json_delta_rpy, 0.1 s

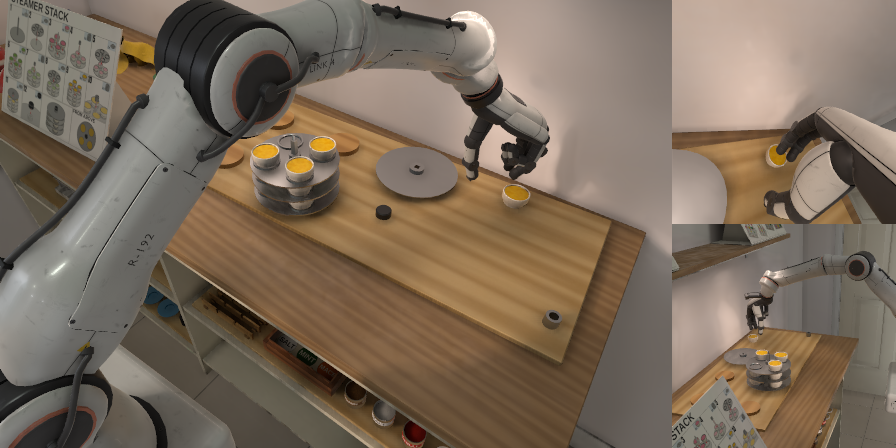R 827 -208 956, -1 0 -100, 71 -71 -1, 61, tips 21 25 177, 34 108 178, 9 107 177, -14 57 94, -30 56 84. Base. Camera 55 -348 1514, 60 39 -70, 55 -83 1

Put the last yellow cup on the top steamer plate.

{"arm": {"position": {"x": 10.9, "y": -14.0, "z": -6.7}}}
